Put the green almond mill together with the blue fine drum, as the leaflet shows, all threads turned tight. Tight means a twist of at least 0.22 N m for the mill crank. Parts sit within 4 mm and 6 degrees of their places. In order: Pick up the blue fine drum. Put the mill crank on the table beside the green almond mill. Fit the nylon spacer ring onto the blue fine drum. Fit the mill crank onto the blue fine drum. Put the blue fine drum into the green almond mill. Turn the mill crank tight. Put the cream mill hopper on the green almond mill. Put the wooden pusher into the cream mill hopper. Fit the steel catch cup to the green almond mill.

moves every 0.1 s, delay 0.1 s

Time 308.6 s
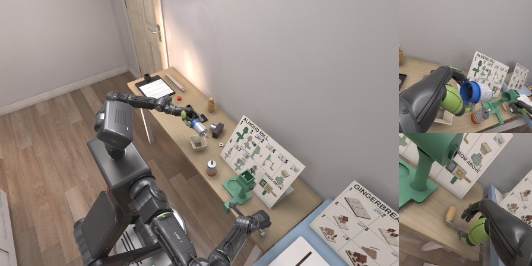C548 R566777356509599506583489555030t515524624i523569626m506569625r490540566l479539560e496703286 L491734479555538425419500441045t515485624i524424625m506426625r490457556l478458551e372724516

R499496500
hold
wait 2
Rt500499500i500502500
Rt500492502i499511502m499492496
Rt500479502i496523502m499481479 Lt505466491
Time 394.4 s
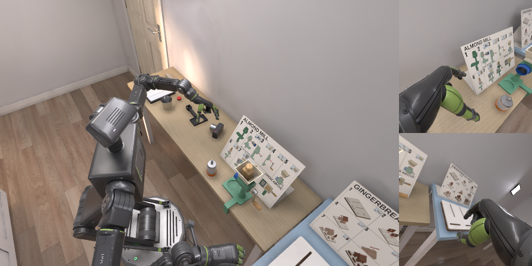C548 R529731308547588505588452506022t515521624i515573626m506543574r490541566l478539560e421720268 L506730486514582444405495469096t515509624i524397625m506397625r490460566l478461559e404707535

L471515553491493501500e450501492
L471514553492493501500e455502490
L470513551493493501500e462503489
L469513550494493501500e467503489
L467513550495492501500e471505488
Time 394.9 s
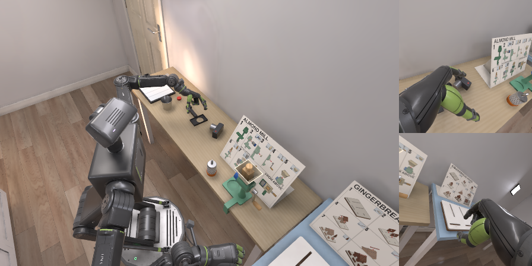C548 R529730308548588505588452506022t515521624i515573626m506543574r490541566l478539560e421720268 L490737514521572434410489458096t515509624i524397625m506397625r490460566l478461559e381708529

L466512549496492501500
L465512548497493501500
L464511548498492501500
L464511546500492500500
L463511545501492500500
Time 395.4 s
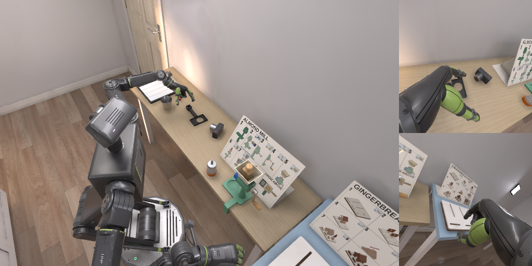C548 R529730309548588505588452506022t515521624i515573626m506543574r490541566l478539560e421720268 L471744540531568434417485446096t515509624i524397625m506397625r490460566l478461559e369711523

L461511544501492500500
L461510543502492500500
L460511542504492500500
L459512540506492500500
L459513538507493500500
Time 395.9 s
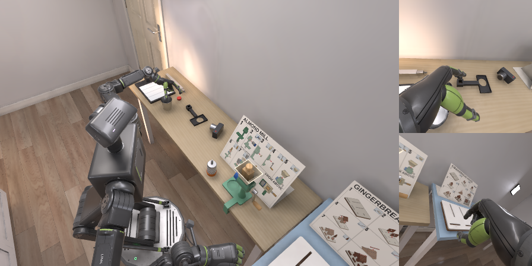C548 R529730309548588505588452506022t515521624i515573626m506543574r490541566l478539560e421720268 L450750564541570442426489434096t515509624i524397625m506397625r490460566l478461559e363714519

L460512536507493499500
L466511530506494499500
L471510524506495500500
L479507517505496500500
L486504511504497500500
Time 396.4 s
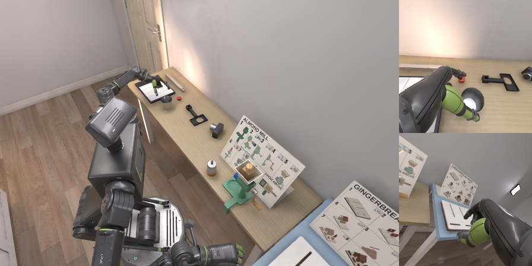C548 R529730309548588505588452506022t515521624i515573626m506543574r490541566l478539560e421720268 L430757582548575455434498425096t515509624i524397625m506397625r490460566l478461559e361719517

L493502506
L498500503
hold
hold
L501499499
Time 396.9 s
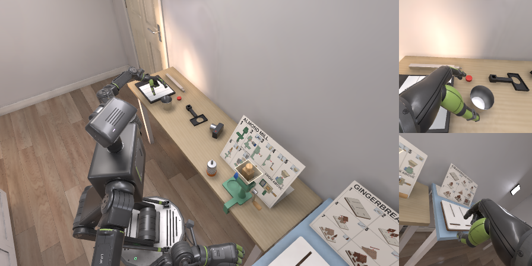C548 R529730309548588505588452506022t515521624i515573626m506543574r490541566l478539560e421720268 L427758584549576458435500424096t515509624i524397625m506397625r490460566l478461559e362719517

hold
hold
hold
L502500499
L504500498
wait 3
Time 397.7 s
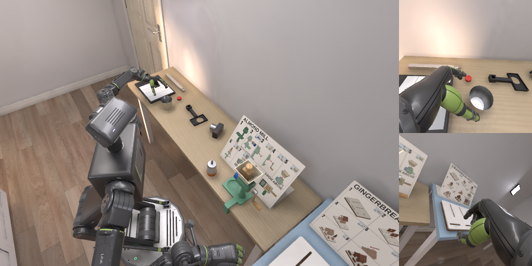C548 R529730309548588505588452506022t515521624i515573626m506543574r490541566l478539560e421720268 L428758584549576458435500424096t515509624i524397625m506397625r490460566l478461559e362720517

L502502497
L504507494501499500500
L507513490
L510518487
L514522487501500500500
L515522488
